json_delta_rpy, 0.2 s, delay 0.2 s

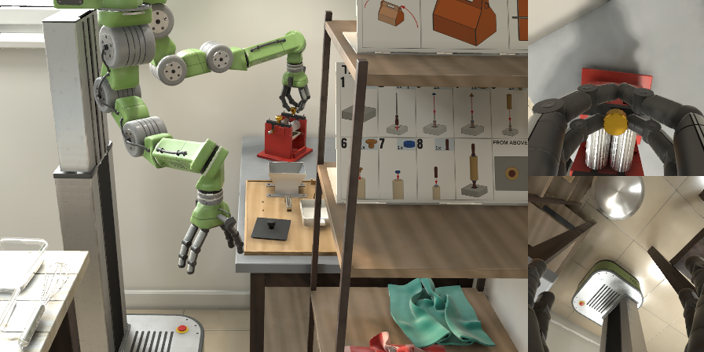R 316 -492 87, 0 0 -100, -76 -65 0, 126, tips 18 -74 147, 18 74 147, -18 74 147, -18 -74 147. L 562 466 171, 5 13 -99, 90 -44 -1, 0, tips 18 7 142, 18 -4 140, -18 -18 146, -18 18 146. Base. Camera 429 -1801 869, 1 92 -40, 100 0 2

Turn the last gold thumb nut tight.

{"left": {"position": {"x": 3.6, "y": -6.5, "z": 0.3}, "rotation": {"roll": 0.0, "pitch": 0.1, "yaw": -23.9}, "grip": 0.13, "middle": {"middle_x": 0.0, "middle_y": 1.0, "middle_z": -0.6}}}
